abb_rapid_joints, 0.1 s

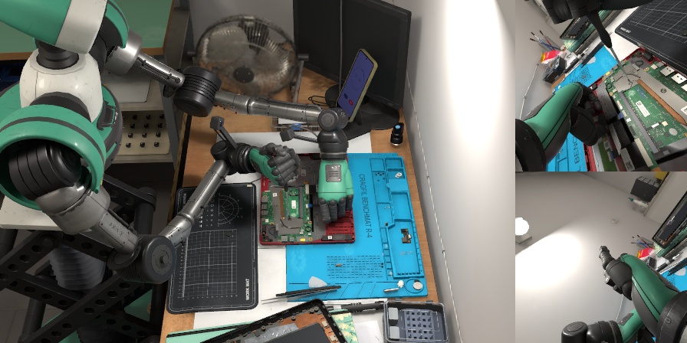R joints 32 3 -64 86 90 98 -2, 513 -13 222, 94 5 35, 0 -99 15, 0, tips 54 100 77, 23 46 56, 5 45 53, -12 42 46, -29 41 44. L joints 54 4 -34 57 60 -81 -69, 555 -10 10, 0 1 -100, 6 100 1, 1, tips 18 -35 106, 18 -59 108, 7 -43 74, -10 -40 65, -21 -39 59. Torso joints 226. Base. Camera 439 -1183 1246, -2 73 -68, 100 -3 -6
T_ROB_R: MoveAbsJ [31.6,3.2,-63.9,86.2,89.6,97.6,-1.8], vmax, fine, tool0;
T_ROB_R: g_MoveTo 0.0;
T_ROB_R: Set_thumb [53.7,99.7,77.5];
T_ROB_R: Set_index [23.4,46.4,56.3];
T_ROB_R: Set_middle [5.5,44.7,52.8];
T_ROB_R: Set_ring [-12.3,42.0,46.3];
T_ROB_R: Set_little [-28.7,40.5,43.5];
T_ROB_L: MoveAbsJ [53.5,3.6,-34.2,56.9,59.6,-81.2,-68.5], vmax, fine, tool0;
T_ROB_L: g_MoveTo 0.8;
T_ROB_L: Set_thumb [17.9,-35.4,106.1];
T_ROB_L: Set_index [18.2,-58.8,107.8];
T_ROB_L: Set_middle [6.5,-43.5,74.2];
T_ROB_L: Set_ring [-9.7,-39.8,65.5];
T_ROB_L: Set_little [-21.3,-39.0,59.2];
Set_torso [226.2];
Set_base [0.0,0.0,0.0];

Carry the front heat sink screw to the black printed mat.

T_ROB_R: MoveAbsJ [32.1,1.5,-63.1,84.7,89.1,98.8,-2.3], vmax, fine, tool0;
T_ROB_R: Set_thumb [54.6,99.6,77.3];
T_ROB_R: Set_index [22.8,48.3,55.3];
T_ROB_R: Set_middle [5.4,46.9,51.7];
T_ROB_R: Set_ring [-12.5,43.5,45.4];
T_ROB_R: Set_little [-29.1,41.7,43.5];
T_ROB_L: MoveAbsJ [53.5,3.5,-34.4,56.1,59.3,-80.9,-68.8], vmax, fine, tool0;
T_ROB_L: g_MoveTo 2.6;
T_ROB_L: Set_index [17.2,-62.8,110.9];
T_ROB_L: Set_middle [6.5,-43.9,74.8];
T_ROB_L: Set_ring [-9.7,-39.8,65.6];
T_ROB_L: Set_little [-20.7,-38.4,58.6];
Set_base [-0.2,0.0,0.0];
